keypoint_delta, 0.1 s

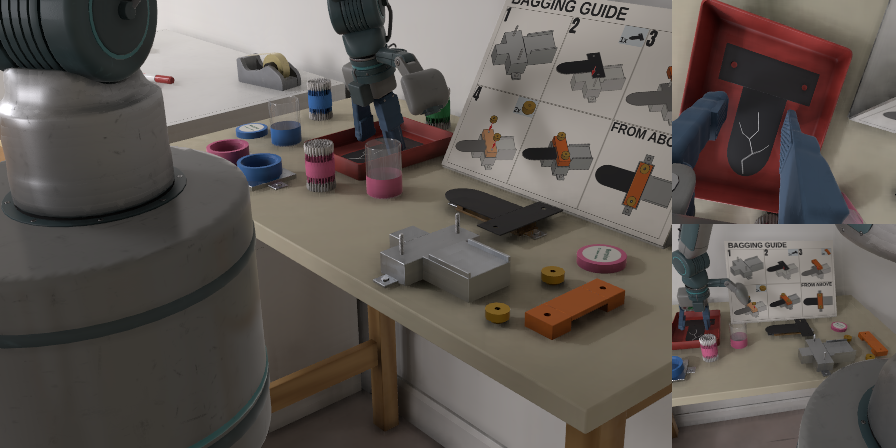R 68 491 1437, 21 97 15, 58 0 -81, 66. Camera 514, -2 40 92, 100 6 0

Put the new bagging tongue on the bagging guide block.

R501487498503500499500500498
